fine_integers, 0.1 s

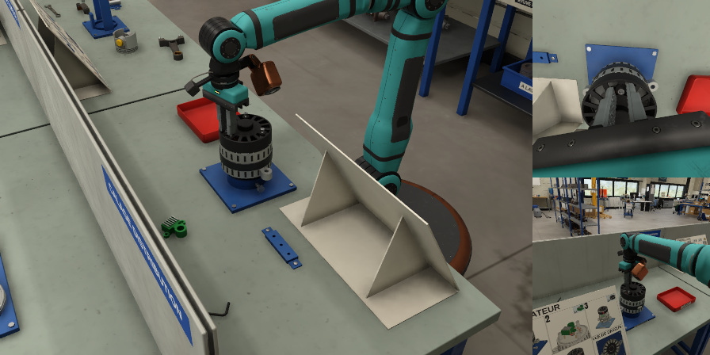R 536 91 186, 0 0 -100, 50 -87 0, 18. Base. Camera 765 1186 894, -23 -76 -61, -96 29 -1
53588,9069,18566,-30349,-8111,25,1774,0,0,0

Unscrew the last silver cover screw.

53698,9094,18561,-29868,-9736,43,0,1,-4,-1
